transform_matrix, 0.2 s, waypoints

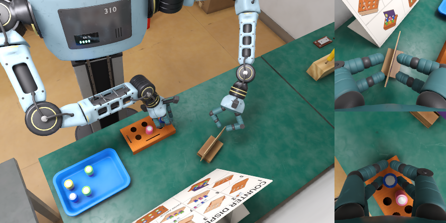R 285 179 82, 15 41 -90, 94 -34 0, 1, tips 19 -11 128, 19 7 126, -19 19 130, -19 -20 130. L 421 340 128, 53 -53 -67, -71 -70 0, 18, tips 18 17 109, 19 -17 109, -19 -17 109, -19 17 109. Base. Camera 749 -89 974, -47 27 -84, 37 92 9
right matrix: 0.302 0.942 0.148 0.285 0.847 -0.336 0.411 0.179 0.437 0.002 -0.899 0.082; gripper: 0.001; thumb: 0.019 -0.011 0.128; index: 0.019 0.007 0.126; middle: -0.019 0.019 0.130; ring: -0.019 -0.020 0.130
left matrix: 0.469 -0.709 0.526 0.421 -0.472 -0.705 -0.529 0.340 0.746 0.000 -0.665 0.128; gripper: 0.018; thumb: 0.018 0.017 0.109; index: 0.019 -0.017 0.109; middle: -0.019 -0.017 0.109; ring: -0.019 0.017 0.109
base: 0.000 0.000 0.000

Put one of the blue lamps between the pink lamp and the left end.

right matrix: 0.296 0.942 0.159 0.287 0.833 -0.336 0.439 0.182 0.467 0.002 -0.884 0.073; index: 0.019 0.008 0.126; middle: -0.019 0.006 0.126; ring: -0.019 -0.006 0.126
left matrix: 0.469 -0.709 0.526 0.421 -0.473 -0.705 -0.529 0.340 0.746 -0.001 -0.666 0.128; middle: -0.019 -0.018 0.110; ring: -0.019 0.018 0.109
